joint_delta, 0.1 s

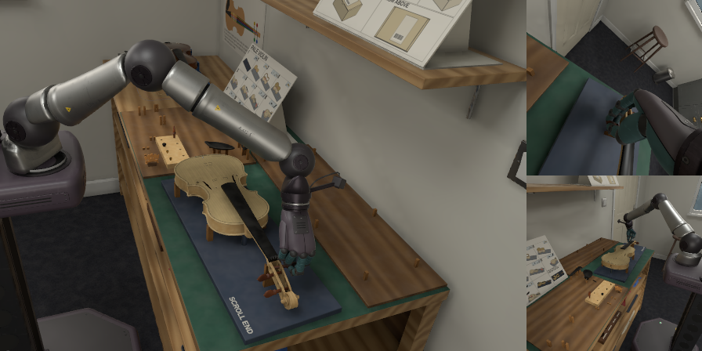R joints 36 60 7 59 -35 58 81, 563 -397 84, -5 22 -97, -13 -97 -22, 2, tips 15 37 123, 24 52 125, 6 57 124, -10 41 57, -22 41 52. Torso joints 707. Base. Camera 159 -1068 775, 36 78 -52, 92 -37 8

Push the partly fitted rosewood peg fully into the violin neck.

R491491489520486478516498t501516494i497491496m500494497r500501499l500500500 B500500500
